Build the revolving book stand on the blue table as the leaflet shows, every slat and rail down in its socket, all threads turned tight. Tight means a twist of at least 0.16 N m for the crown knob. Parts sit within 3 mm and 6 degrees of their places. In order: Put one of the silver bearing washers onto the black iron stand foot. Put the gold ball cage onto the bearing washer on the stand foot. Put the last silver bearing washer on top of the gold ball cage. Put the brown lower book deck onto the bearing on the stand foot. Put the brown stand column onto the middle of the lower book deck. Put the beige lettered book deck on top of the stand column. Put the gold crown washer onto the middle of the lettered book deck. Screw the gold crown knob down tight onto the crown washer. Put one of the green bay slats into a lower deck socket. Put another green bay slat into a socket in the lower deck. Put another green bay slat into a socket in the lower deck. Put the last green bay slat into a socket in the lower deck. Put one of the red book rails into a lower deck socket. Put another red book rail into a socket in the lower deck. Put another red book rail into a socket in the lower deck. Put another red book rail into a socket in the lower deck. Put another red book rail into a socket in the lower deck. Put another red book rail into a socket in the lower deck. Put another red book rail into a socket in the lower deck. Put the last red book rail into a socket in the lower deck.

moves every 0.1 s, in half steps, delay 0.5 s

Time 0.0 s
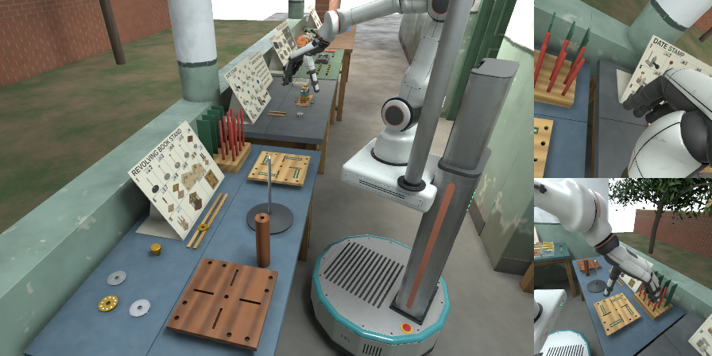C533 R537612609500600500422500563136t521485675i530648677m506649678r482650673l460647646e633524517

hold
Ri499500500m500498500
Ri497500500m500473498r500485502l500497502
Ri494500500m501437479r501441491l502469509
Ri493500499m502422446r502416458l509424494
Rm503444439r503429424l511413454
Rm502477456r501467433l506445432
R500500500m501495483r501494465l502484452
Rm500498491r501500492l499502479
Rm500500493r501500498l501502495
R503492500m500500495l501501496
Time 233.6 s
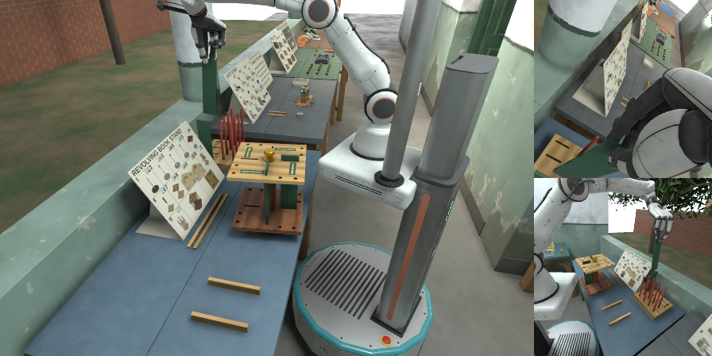C533 R444576582497600508525493597001t521555676i533577678m509577678r486561579l469559572e542529527

R555494380496498495500
R555498380
R557500381498498494500
R557506381496498493500
R557512384494498490500
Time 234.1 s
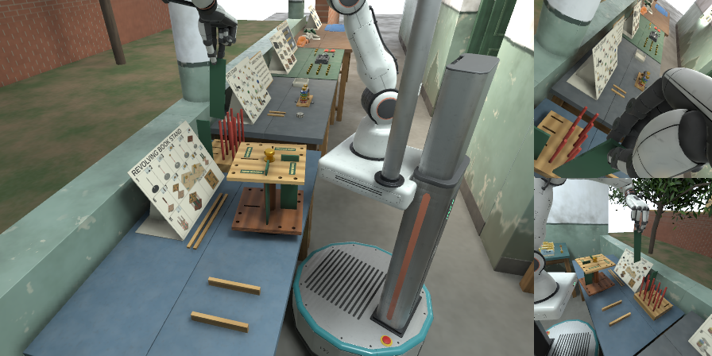C533 R458569550497600509524492597001t521555676i533577678m509577678r486561579l469559572e558518515

R553516392494498490500
R549518401492498491500
R542520417491498489500
R532520436492498491500
R520520462
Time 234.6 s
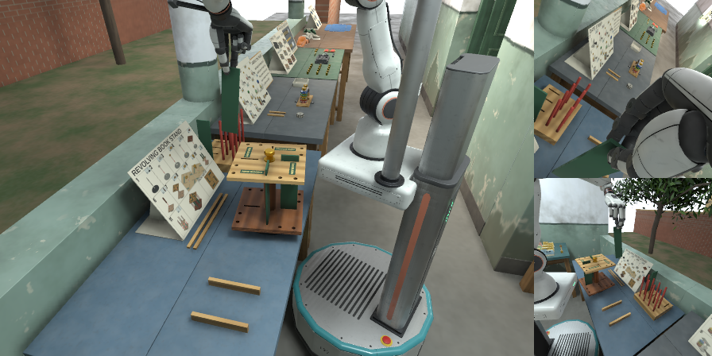C533 R472569517500600508522492597001t521555676i533577678m509577678r486561579l469559572e569514508

R510518484496500495500
R505512496
hold
hold
hold
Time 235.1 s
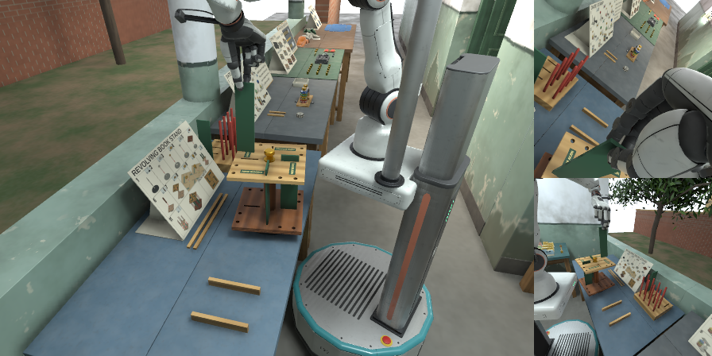C533 R483574494506600504520495598001t521555676i533577678m509577678r486561579l469559572e571514503

hold
R501500502
hold
hold
R503500503
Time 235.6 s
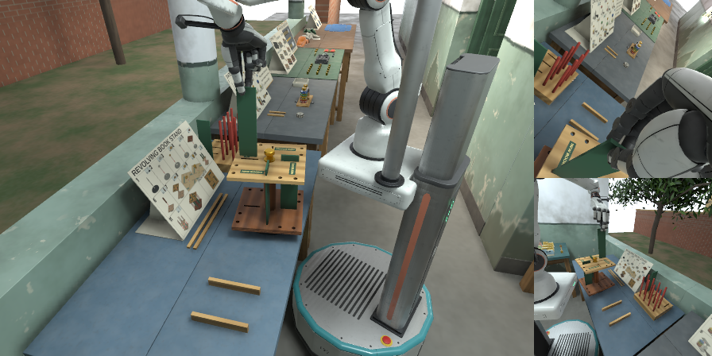C533 R484576493508600503520496598001t521555676i533577678m509577678r486561579l469559572e571514503

hold
hold
R501500502500496500500
R500502503500494500500
R500504503499492498500
R500504503499492498500
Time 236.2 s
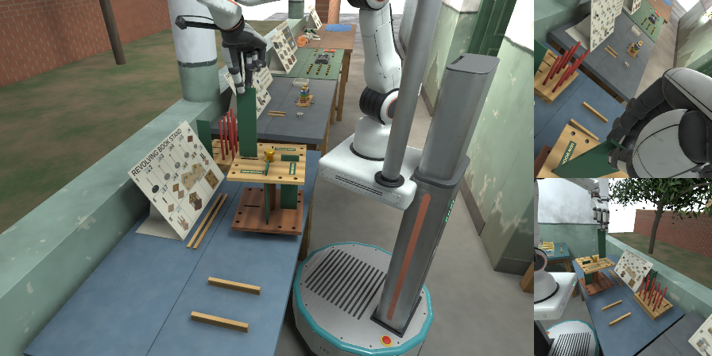C533 R484577493508600503520496598001t521555676i533577678m509577678r486561579l469559572e571514503

R500504503500494500500
R500502503500494500500t501517494
hold
hold
hold
